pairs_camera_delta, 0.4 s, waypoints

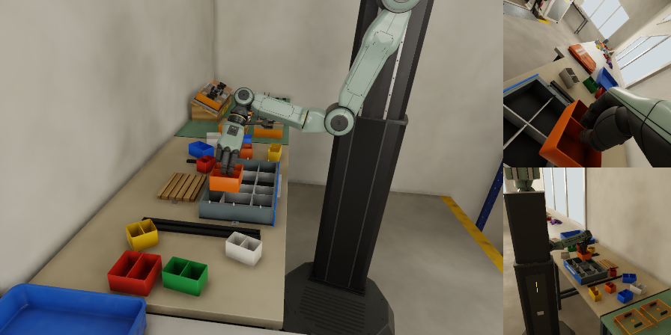R -86 9 1136, -26 88 40, -14 37 -92, 0, tips 20 48 148, 31 64 150, 9 66 149, -13 52 67. Base. Camera 653, 4 -90 -43

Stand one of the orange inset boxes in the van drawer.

position x=+54 y=-44 z=+128 rotation rx=-0.4 ry=+0.7 rz=-0.3 thumb thumb_x=+3 thumb_y=+15 thumb_z=-5 index index_x=-2 index_y=-7 index_z=-3 middle middle_x=-1 middle_y=-7 middle_z=-4 ring ring_x=+0 ring_y=+0 ring_z=+0 | base forward=+0 left=+0 turn_left=+0.0
